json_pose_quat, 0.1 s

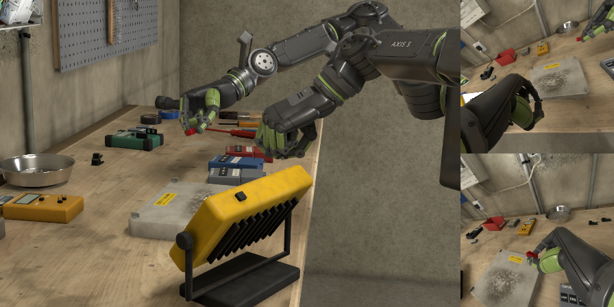R 384 -495 128, 56 58 -59, 71 -71 -2, 1, tips 23 35 124, 16 56 126, 6 45 63, -10 43 56, -22 42 51. L 371 -253 119, -4 -21 -98, -89 45 -6, 0, tips 19 -37 106, 20 -52 108, 7 -45 63, -10 -43 56, -22 -42 51. Camera 1053 546 397, -57 -78 -25, -81 58 2
{"right": {"position": [0.384, -0.495, 0.128], "rotation": [0.180, -0.825, -0.339, -0.415], "gripper": 0.001, "thumb": [0.023, 0.035, 0.124], "index": [0.016, 0.056, 0.126], "middle": [0.006, 0.045, 0.063], "ring": [-0.010, 0.043, 0.056], "little": [-0.022, 0.042, 0.051]}, "left": {"position": [0.371, -0.253, 0.119], "rotation": [0.071, 0.520, -0.848, 0.078], "gripper": 0.000, "thumb": [0.019, -0.037, 0.106], "index": [0.020, -0.052, 0.108], "middle": [0.007, -0.045, 0.063], "ring": [-0.010, -0.043, 0.056], "little": [-0.022, -0.042, 0.051]}}

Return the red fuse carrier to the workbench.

{"right": {"position": [0.369, -0.541, 0.115], "rotation": [0.191, -0.846, -0.285, -0.408], "gripper": 0.000, "thumb": [0.020, 0.051, 0.119], "index": [0.019, 0.040, 0.120], "ring": [-0.011, 0.042, 0.056]}, "left": {"position": [0.365, -0.252, 0.091], "rotation": [0.072, 0.510, -0.855, 0.062], "thumb": [0.019, -0.046, 0.102], "index": [0.021, -0.042, 0.101], "little": [-0.022, -0.042, 0.052]}}
